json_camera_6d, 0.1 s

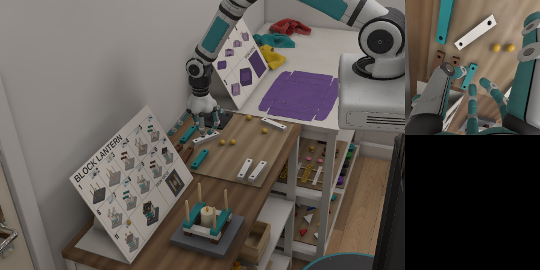R 2 -17 1838, 5 85 53, 56 42 -72, 30, tips 0 -23 147, 112 -36 129, 14 18 146, -13 19 147, -113 -36 129. Base. Camera 1074, -5 -84 -54
{"arm": {"position": [0.002, -0.017, 1.838], "rotation": [0.826, -0.337, 0.451, 0.561, 0.415, -0.716], "gripper": 0.030, "thumb": [0.000, -0.023, 0.147], "index": [0.112, -0.036, 0.129], "middle": [0.014, 0.018, 0.146], "ring": [-0.013, 0.019, 0.147], "little": [-0.113, -0.036, 0.129]}, "base": [0.000, 0.000, 0.000]}

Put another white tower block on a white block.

{"arm": {"position": [-0.014, -0.028, 1.886], "rotation": [0.845, -0.321, 0.427, 0.532, 0.433, -0.728], "gripper": 0.030, "thumb": [0.000, -0.023, 0.147], "index": [0.113, -0.036, 0.129], "middle": [0.014, 0.019, 0.146], "ring": [-0.013, 0.018, 0.147], "little": [-0.113, -0.036, 0.130]}, "base": [0.000, 0.000, 0.000]}
